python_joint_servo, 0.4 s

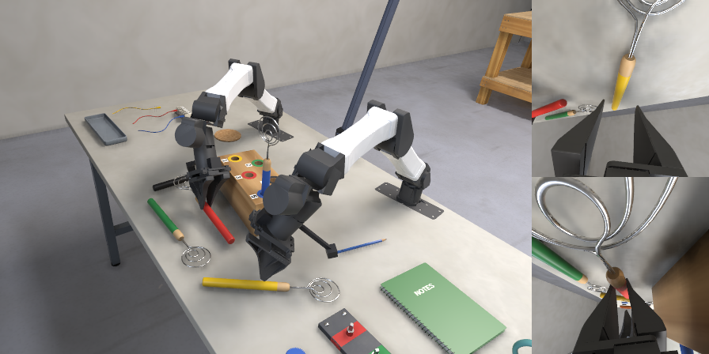R joints 25 56 44 50 67 -53, 576 -17 41, 24 55 -80, -97 15 -18, 19. L joints 0 49 52 49 69 -43, 626 270 59, 47 -35 -81, 72 69 11, 50. Camera 1074 694 676, -60 -60 -53, -73 69 5
right.servo_j([0.442, 0.978, 0.775, 0.878, 1.164, -0.927])
right.gripper.move(0.019)
left.servo_j([-0.004, 0.863, 0.906, 0.852, 1.210, -0.746])
left.gripper.move(0.050)

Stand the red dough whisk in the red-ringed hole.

right.servo_j([0.487, 0.872, 0.691, 1.028, 1.337, -1.117])
right.gripper.move(0.009)
